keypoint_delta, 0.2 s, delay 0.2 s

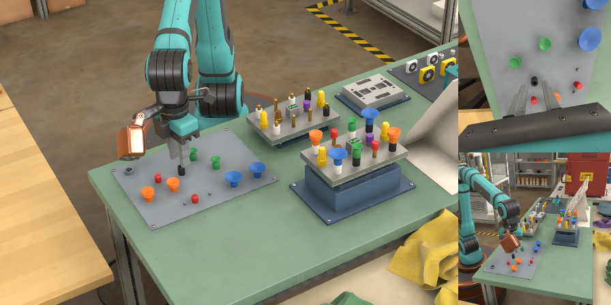R -170 1019 1350, 0 100 0, 63 0 -78, 30. Camera 1068, -4 60 80, 100 6 0

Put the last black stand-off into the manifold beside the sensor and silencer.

R501503501
